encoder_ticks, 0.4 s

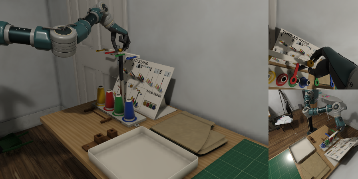R joints 66 62 -47 78 46 -82 45, 626 -485 1149, 1 -1 -100, 79 -62 2, 27, tips 16 27 124, 24 69 126, 6 68 126, -10 42 56, -22 41 52. Torso joints 806. Base. Camera -472 -1095 1384, 84 41 -35, 43 -90 -2
2800,2748,1516,2936,2574,1117,2562,27,16,27,124,24,69,126,6,68,126,-10,42,56,-22,41,52,806,0,0,2048

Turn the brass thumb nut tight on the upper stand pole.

2802,2774,1547,2806,2933,1252,1894,28,16,27,124,24,68,125,6,68,126,-10,41,58,-22,40,54,807,0,0,2049
